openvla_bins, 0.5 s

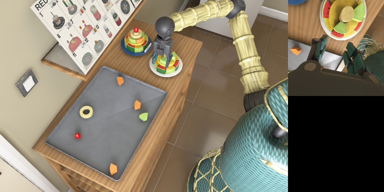R 89 -181 1367, -1 54 84, 93 32 -20, 58. Camera 2036, 1 -54 -84

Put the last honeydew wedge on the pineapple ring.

97 200 98 129 99 82 132
